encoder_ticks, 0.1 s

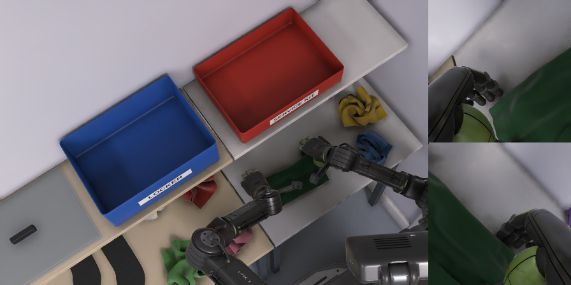R joints 19 29 -31 108 18 -74 29, 486 -178 17, 1 0 -100, 99 13 1, 66, tips 15 6 124, 21 87 125, 4 87 125, -12 88 122, -27 90 109. L joints 88 16 -125 96 37 -55 102, 501 23 21, 0 0 -100, -99 15 0, 66, tips 15 -6 124, 21 -87 125, 4 -88 125, -12 -88 122, -27 -90 109. Torso joints 428. Base. Camera -11 321 1932, 36 -13 -92, -55 -83 -10
2259,2383,1699,3273,2249,1209,2382,66,15,6,124,21,87,125,4,87,125,-12,88,122,-27,90,109,3052,2227,629,3145,2474,1428,3212,66,15,-6,124,21,-87,125,4,-88,125,-12,-88,122,-27,-90,109,428,0,0,2048

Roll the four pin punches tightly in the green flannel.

2256,2383,1698,3270,2247,1214,2382,66,15,6,124,21,87,125,4,88,125,-12,88,122,-27,90,109,3049,2227,629,3143,2471,1428,3213,66,15,-6,124,21,-87,126,4,-88,125,-12,-88,122,-27,-90,109,428,0,0,2048
